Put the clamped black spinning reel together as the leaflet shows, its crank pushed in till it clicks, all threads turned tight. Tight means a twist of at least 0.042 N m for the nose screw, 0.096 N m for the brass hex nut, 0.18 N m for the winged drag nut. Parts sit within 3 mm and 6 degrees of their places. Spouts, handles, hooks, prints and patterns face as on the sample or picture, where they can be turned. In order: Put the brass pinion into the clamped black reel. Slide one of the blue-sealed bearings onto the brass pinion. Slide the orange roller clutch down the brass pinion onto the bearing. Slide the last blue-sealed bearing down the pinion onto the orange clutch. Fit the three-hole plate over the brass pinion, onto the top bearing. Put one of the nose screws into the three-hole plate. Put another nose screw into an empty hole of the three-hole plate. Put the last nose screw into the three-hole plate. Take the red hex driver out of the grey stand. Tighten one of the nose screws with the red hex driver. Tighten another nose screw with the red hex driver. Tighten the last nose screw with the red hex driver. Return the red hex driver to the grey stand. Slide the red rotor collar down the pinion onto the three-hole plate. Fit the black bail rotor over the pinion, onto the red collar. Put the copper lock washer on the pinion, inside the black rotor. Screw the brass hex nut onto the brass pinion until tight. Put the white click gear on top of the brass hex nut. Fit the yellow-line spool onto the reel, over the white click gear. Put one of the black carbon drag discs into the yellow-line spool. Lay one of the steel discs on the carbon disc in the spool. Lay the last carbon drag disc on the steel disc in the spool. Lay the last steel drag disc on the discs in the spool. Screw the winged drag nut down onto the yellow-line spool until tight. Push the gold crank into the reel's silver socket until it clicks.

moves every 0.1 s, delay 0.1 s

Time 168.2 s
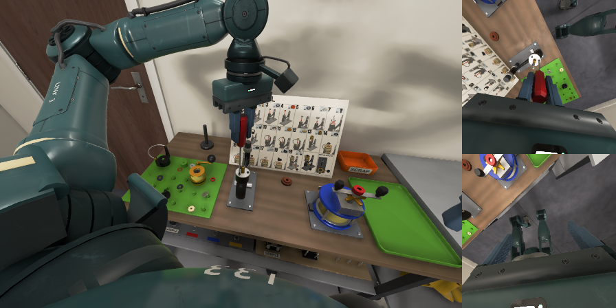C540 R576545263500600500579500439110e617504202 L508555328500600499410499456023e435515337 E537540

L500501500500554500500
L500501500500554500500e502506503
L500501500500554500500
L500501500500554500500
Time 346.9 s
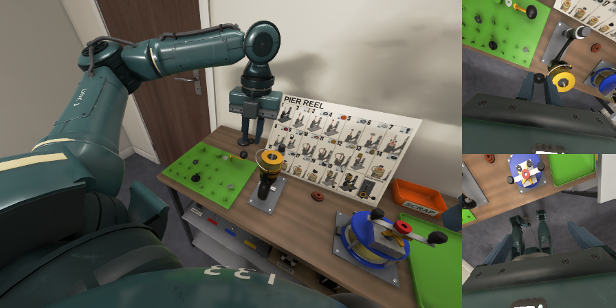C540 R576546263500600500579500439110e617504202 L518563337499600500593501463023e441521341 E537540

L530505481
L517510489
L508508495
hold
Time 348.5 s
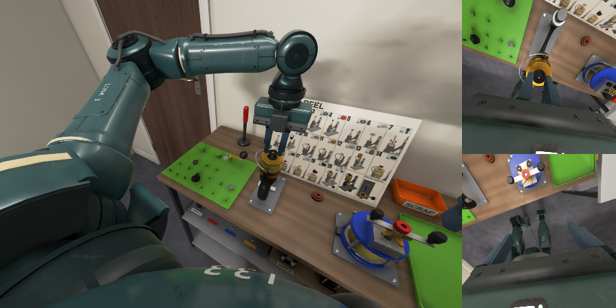C540 R576546263500600500579500439110e617504202 L529568330500600500592500462023e455519343 E537540

L500506500
L500505500
L500505500
L500504500
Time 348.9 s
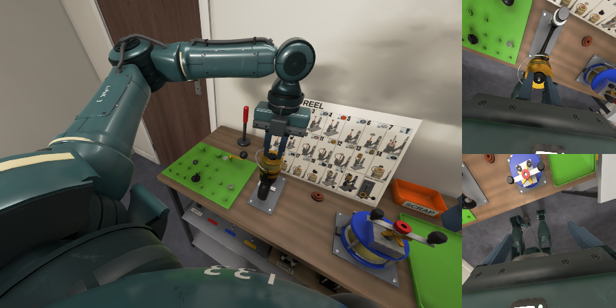C540 R576546263500600500579500439110e617504202 L529570330500600500592500462023e455520343 E537540

hold
hold
L500501500500500500510
L500501500500500500509
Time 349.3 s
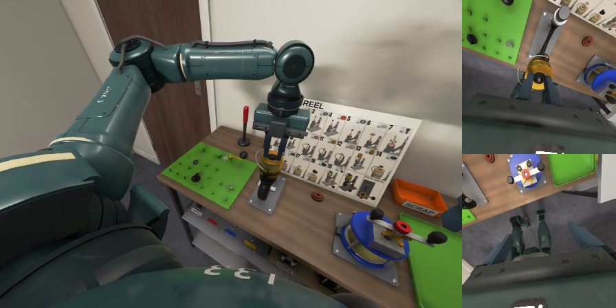C540 R576546263500600500579500439110e617504202 L529571330500600500592500462023e455520343 E537540

hold
hold
L500494500500502500500
L500481500499504500500
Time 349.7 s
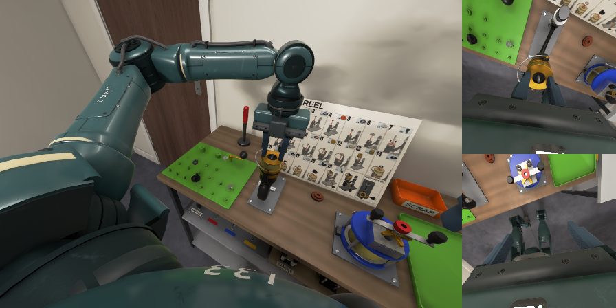C540 R576546263500600500579500439110e617504202 L529571330500600500592500461032e455520343 E537540

L491477505499512497503
L476486514498527494500
L464500521497537492500e452516496
L462510522497539492500
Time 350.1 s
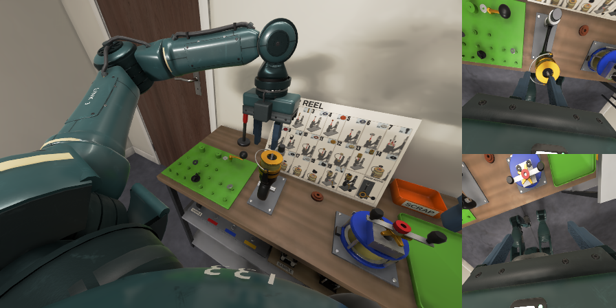C540 R576546263500600500579500439110e617504202 L522564334505600497577494437035e448521343 E537540

L468521519500540491500
L476533515503539489500
L481541512504539488500
L483544510504539488500
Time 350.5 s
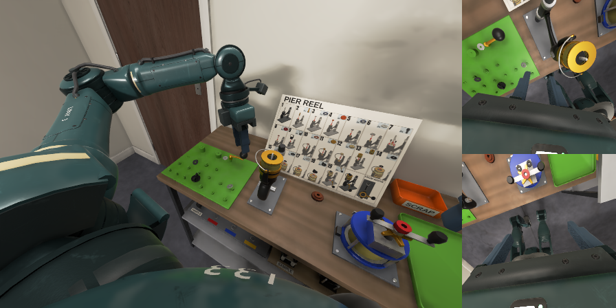C540 R576546263500600500579500439110e617504202 L509575342517598490526486405035e428532339 E537540

L485545509504539487500
L485545509505539487500
L484545509505539487500
L485543508504538488500
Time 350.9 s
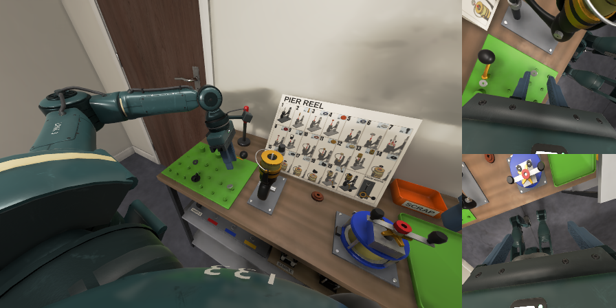C540 R576546263500600500579500439110e617504202 L502595346528594482466492406035e416541333 E537540

L488539506504532490500e496504498
L494531502503520493500e501503500
L499519500502510497500
hold
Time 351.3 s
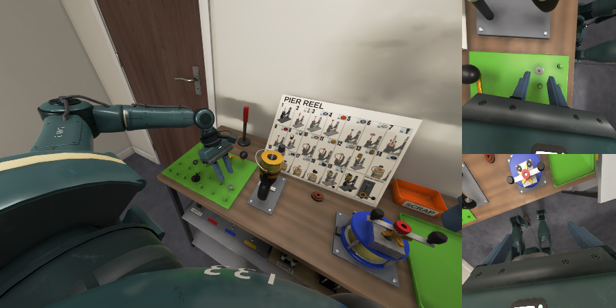C540 R576546263500600500579500439110e617504202 L498611347532591473432503427035e413544331 E537540

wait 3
L500500500
hold
hold
L503508497
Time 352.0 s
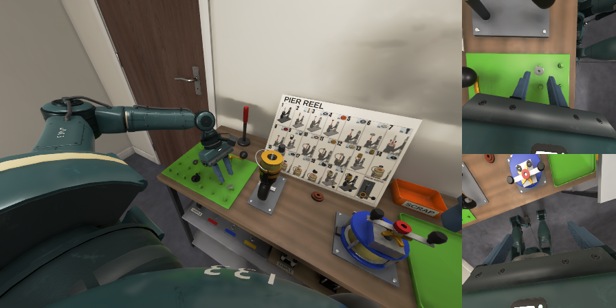C540 R576546263500600500579500439110e617504202 L498611348531591474431503428035e414545332 E537540

L506517495499500501500
L507520494
L506518495500500501500
L505513496
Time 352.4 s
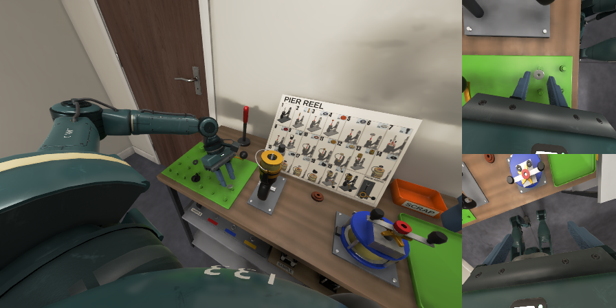C540 R576546263500600500579500439110e617504202 L500617346531591473431502428035e416547333 E537540

L503508498
L501504499
hold
hold
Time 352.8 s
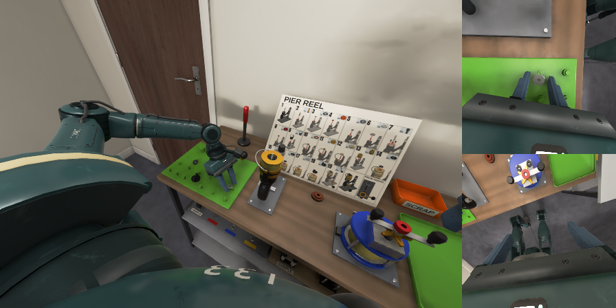C540 R576546263500600500579500439110e617504202 L501621345530592473431501428035e418548334 E537540

L500501500500500500484
hold
hold
hold
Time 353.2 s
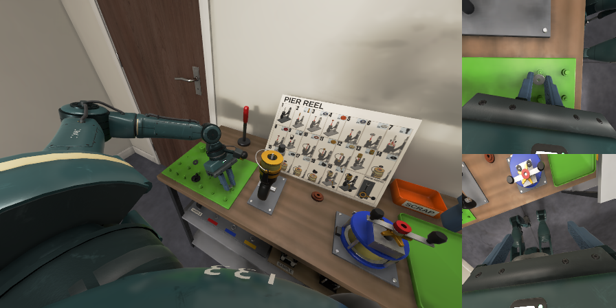C540 R576546263500600500579500439110e617504202 L501621345530592473431501428023e418548334 E537540

hold
L501501500500500500496
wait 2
L501487500
L502473499501500500500
L505461497503500503500
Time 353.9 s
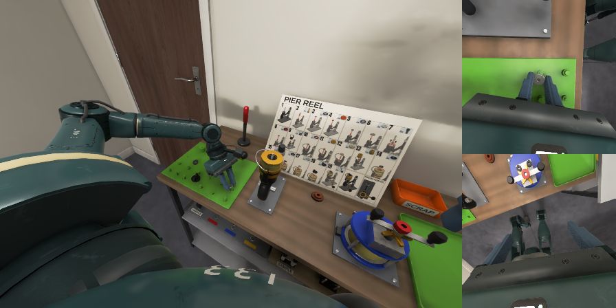C540 R576546263500600500579500439110e617504202 L502619345530592473431501428022e418547334 E537540

L508455495504500505500
L510451495505500506500e510485507
L511451494505500507500e514483508
L511453494505500507500e516484509
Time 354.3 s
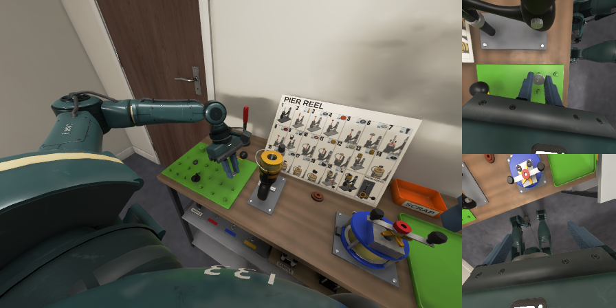C540 R576546263500600500579500439110e617504202 L505600343524595479431501428022e419543335 E537540

L511452494505500506500e519483509
L511451494505501506500e522480509
L512453493505501506500
L519459490505500507500
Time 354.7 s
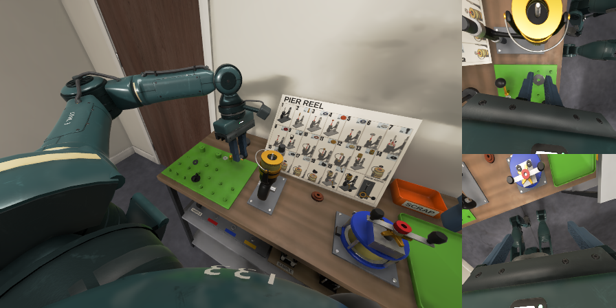C540 R576546263500600500579500439110e617504202 L509579340515598487430501428022e427534339 E537540

L527466486506500507500
L534480481506500506500
L538493479505500506500e549482505
L529505484504500504500e536489502
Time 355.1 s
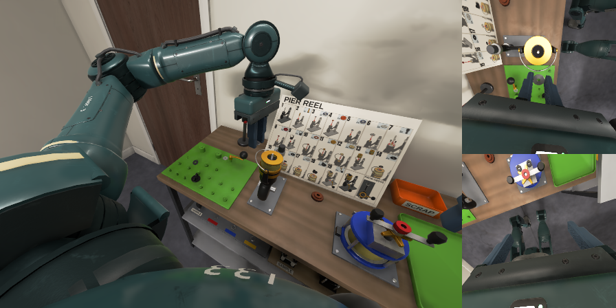C540 R576546263500600500579500439110e617504202 L521564334504600496430500428022e445525343 E537540

L517510490502500502500
L507508496
L502503499500500500500
L500501500
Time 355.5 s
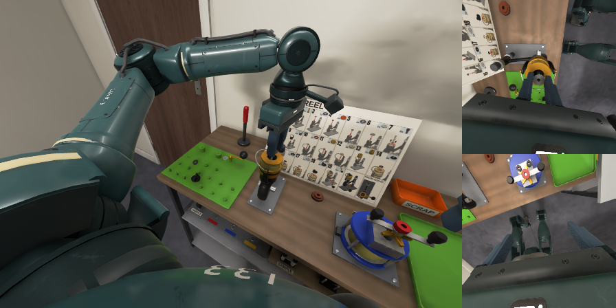C540 R576546263500600500579500439110e617504202 L529566329500600500430500428022e456522344 E537540

hold
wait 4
L500501500
L500502500
L500504500
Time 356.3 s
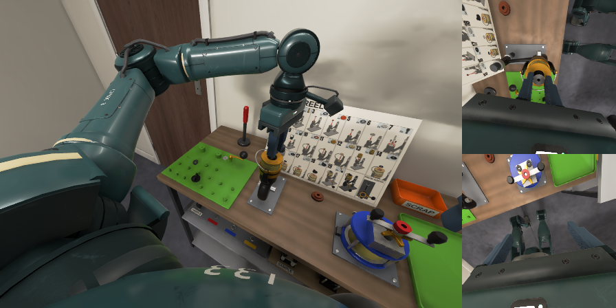C540 R576546263500600500579500439110e617504202 L529567329500600500430500428022e456522344 E537540

L500505500
L500505500
L500504500
L500504500
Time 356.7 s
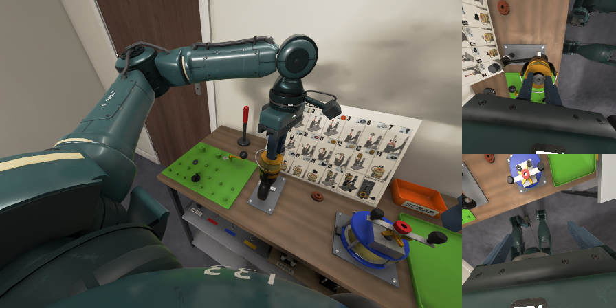C540 R576546263500600500579500439110e617504202 L529569329500600500430500428022e456523344 E537540

L500504500
L500505500
L500504500
hold
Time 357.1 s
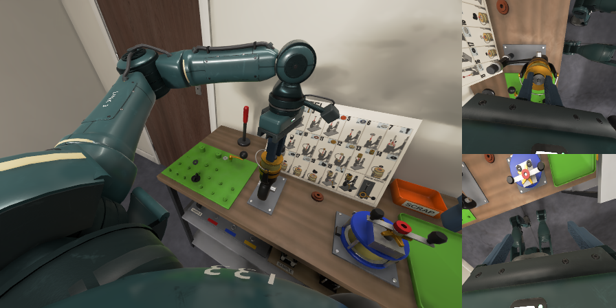C540 R576546263500600500579500439110e617504202 L529571329500600500430500428022e456524344 E537540

hold
L500501500500500500510
L500501500500500500509
hold
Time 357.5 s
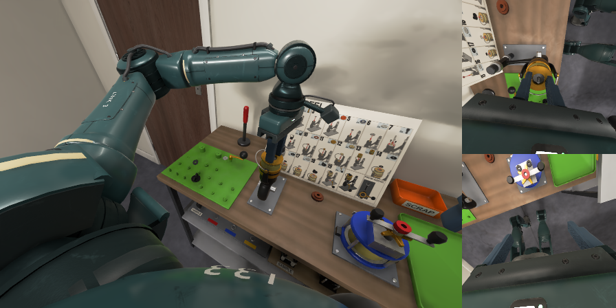C540 R576546263500600500579500439110e617504202 L529571329500600500430500428031e456524344 E537540

hold
L498495502500499500500
L495484504500497500500
L484482510501489499503
L469491520503477498500
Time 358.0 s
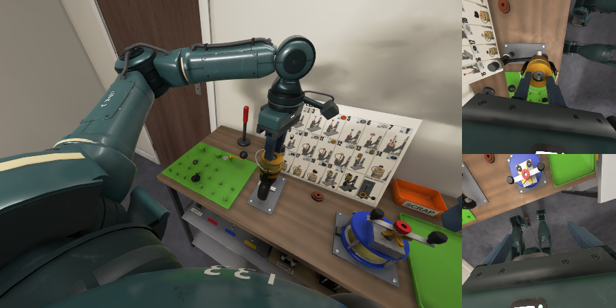C540 R576546263500600500579500439110e617504202 L528568330500600500432500427031e455523344 E537540

L460502527504469497500e455503493
L459509528504467497500
L461516526503467496500
L464524524502468494500
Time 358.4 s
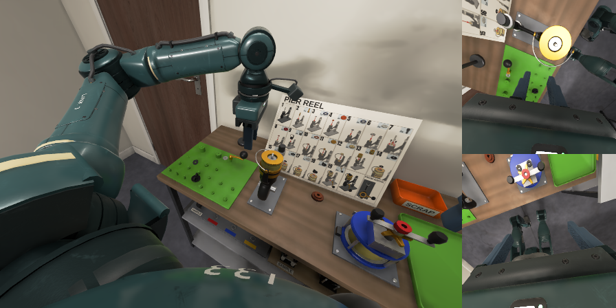C540 R576546263500600500579500439110e617504202 L513567340503600506468506405034e437525341 E537540

L466528524502468493500
L466529524502469493500
L466530523502468493500
L466529523502468493500
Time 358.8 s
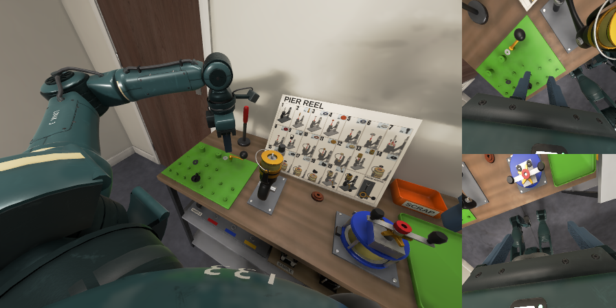C540 R576546263500600500579500439110e617504202 L497579351509599512517510402034e418534334 E537540

L466529523502469493500
L465529524502469493500
L466528524502469493500
L466529523502468493500
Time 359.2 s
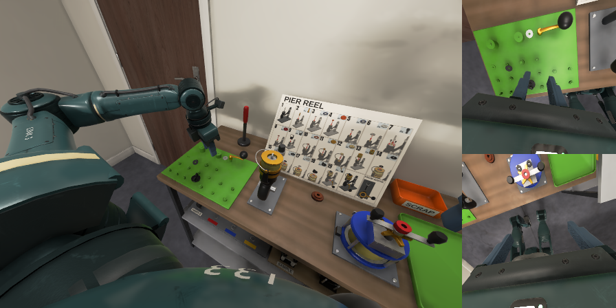C540 R576546263500600500579500439110e617504202 L482592362512597520563508422034e405540325 E537540

L465530523502468493500
L465528523502469493500
L471526520501474494500
L484522514501485497500
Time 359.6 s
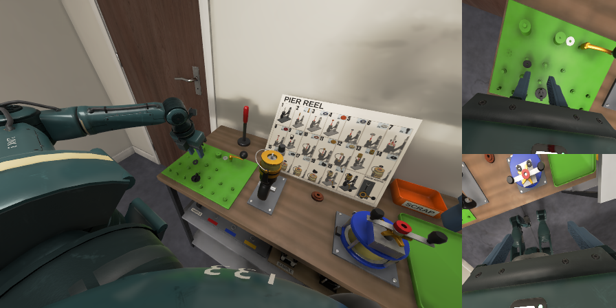C540 R576546263500600500579500439110e617504202 L467605372511595528592501461034e398543317 E537540

L493515508501493499500
L498507503
hold
hold
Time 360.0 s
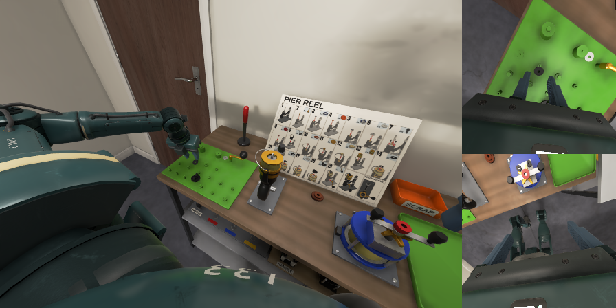C540 R576546263500600500579500439110e617504202 L462612376510595530597498476034e398543316 E537540

hold
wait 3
L500500500501500501500
L501499500
L501500500500500501500
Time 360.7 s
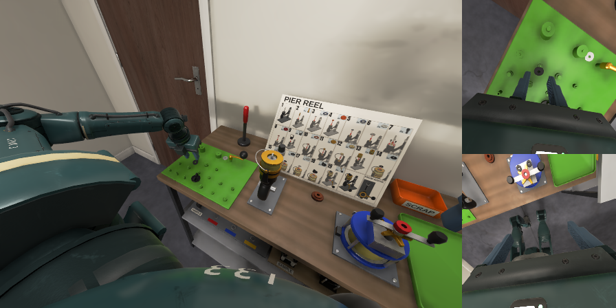C540 R576546263500600500579500439110e617504202 L462612376509595531597499475034e398543317 E537540

hold
hold
hold
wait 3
L501508502504499504500
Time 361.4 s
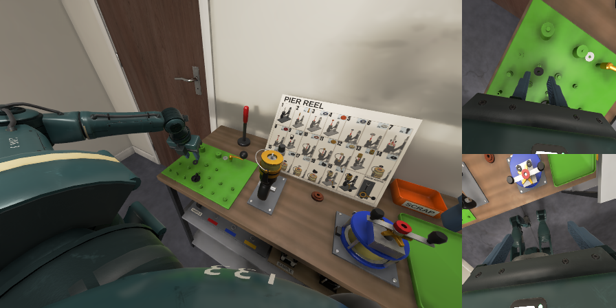C540 R576546263500600500579500439110e617504202 L462612376508595531597500475034e398543317 E537540

L502516505508499507500
L502519506508499506500
L501516505506499504500
L501512504
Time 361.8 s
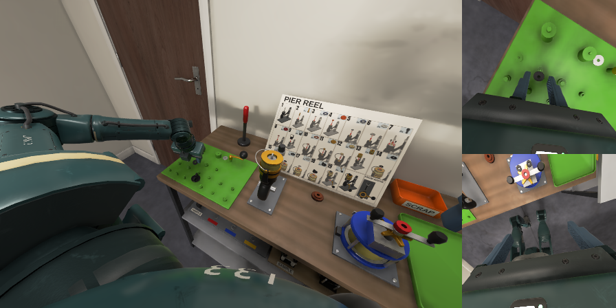C540 R576546263500600500579500439110e617504202 L463618378500592540597510477034e401543320 E537540

L501508503
L499504502
hold
L499502501
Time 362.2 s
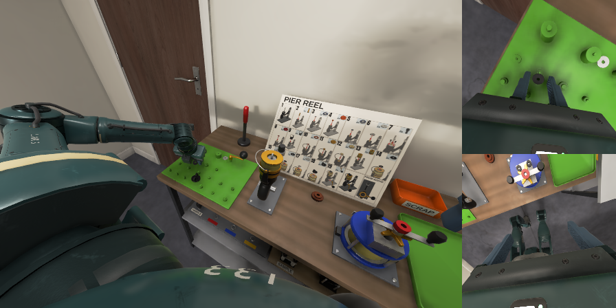C540 R576546263500600500579500439110e617504203 L463621379500591542597511477034e402544322 E537540

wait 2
L499502501500499501484
hold
L498502501500500501500
hold
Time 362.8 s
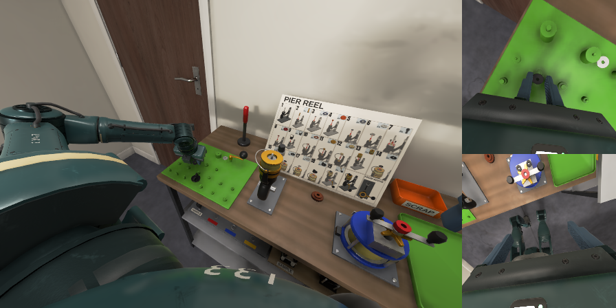C540 R576546263500600500579500439110e617504202 L464621379499591541597511478020e403544322 E537540

hold
hold
hold
L500500500500500500500
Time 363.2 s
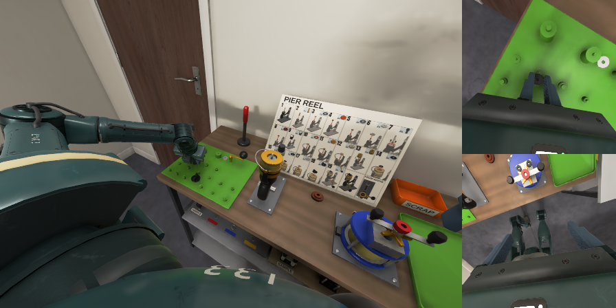C540 R576546263500600500579500439110e617504202 L464621379499591541597511477019e403544322 E537540

hold
hold
hold
L500500500500500500516
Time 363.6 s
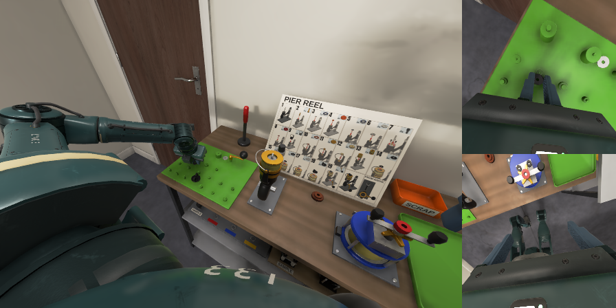C540 R576546263500600500579500439110e617504202 L464621379500591541597511477018e403544322 E537540

hold
hold
L501501500
L501498500
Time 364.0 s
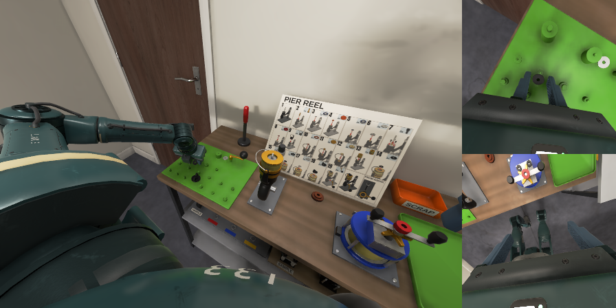C540 R576546263500600500579500439110e617504202 L463621379499591542597511478034e402544322 E537540

L500489500500500501500
L499480499
L499475493
L500478489
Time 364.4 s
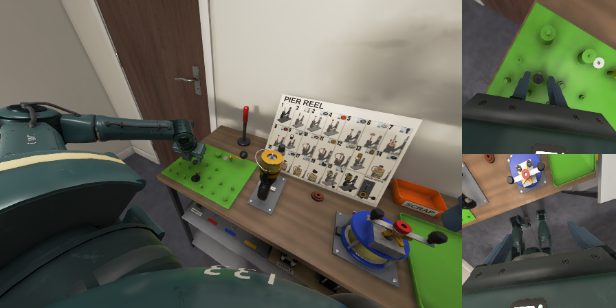C540 R576546263500600500579500439110e617504202 L463616379499591542597512478034e401543321 E537540

L500491491
L501503494
hold
hold
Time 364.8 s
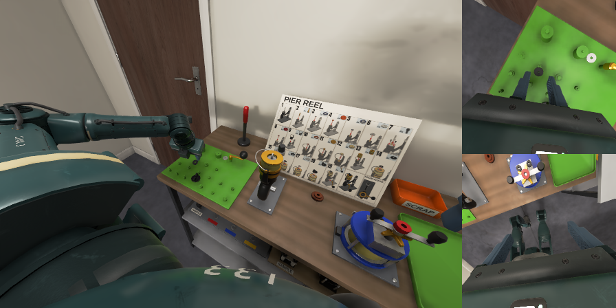C540 R576546263500600500579500439110e617504202 L463611375499591542597512478034e399543319 E537540

L500500500500500499500
hold
hold
hold
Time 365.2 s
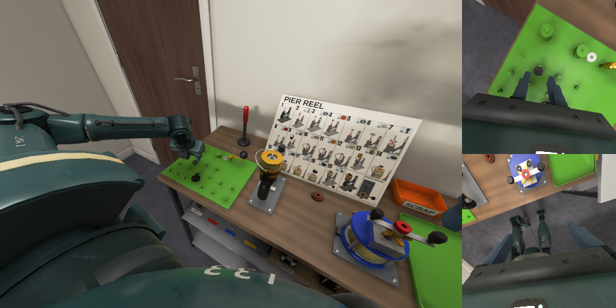C540 R576546263500600500579500439110e617504202 L463612375499591542597511478034e399543318 E537540

hold
L499508504498500497500
L498516508496501494500
L498519510497501493500
L499518508498501495500
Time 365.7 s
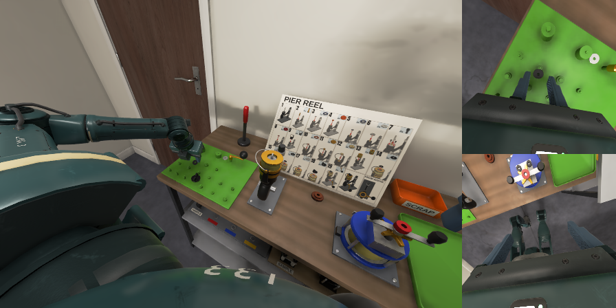C540 R576546263500600500579500439110e617504202 L463616377505592538597505477034e399543318 E537540

L501513505498501497500
L501508504
L500504502
hold
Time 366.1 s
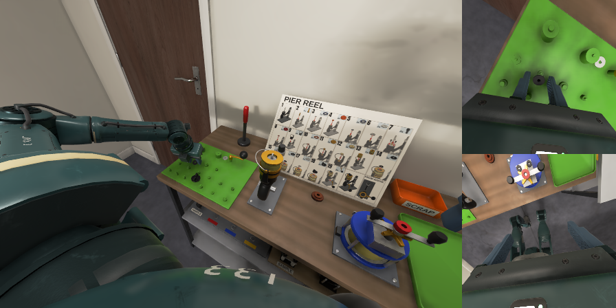C540 R576546263500600500579500439110e617504202 L463621380509593536597500476034e400544320 E537540

hold
L500501500500500500484
hold
hold
hold
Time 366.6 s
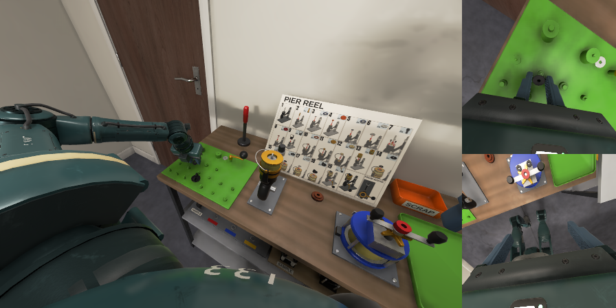C540 R576546263500600500579500439110e617504202 L463621380509593536597500476023e400544320 E537540

hold
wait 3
L502487498
L506473496
L517466488497500501500
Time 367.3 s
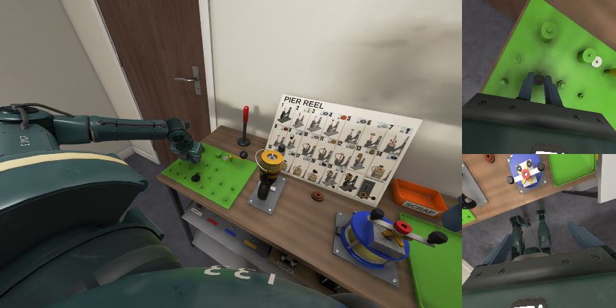C540 R576546263500600500579500439110e617504202 L464617379509593536597500476022e400543319 E537540

L528466480495500501500
L533466476494500502500
L533466476494500502500
L534466476494500501500
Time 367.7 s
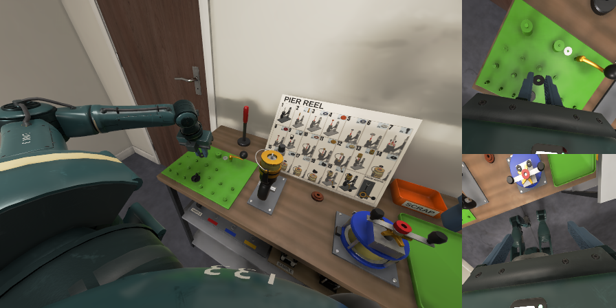C540 R576546263500600500579500439110e617504202 L476602370507595530597501476022e402543322 E537540

Re500500500 L533466476494500501500e523491520
L534466475494500501500e526489521
L533466476494500502500e529487521
L533467476494500502500e531486520
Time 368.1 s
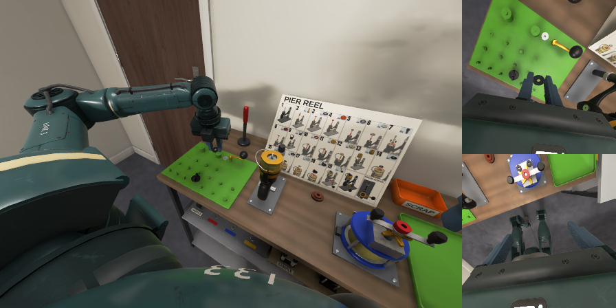C540 R576546263500600500579500439110e617504202 L490587359505598521597500476022e412539331 E537540

L533466476494500501500e533485518
L533466476494500501500e534484516
L534467476494500501500e537482514
L536472474494500501500e540482512
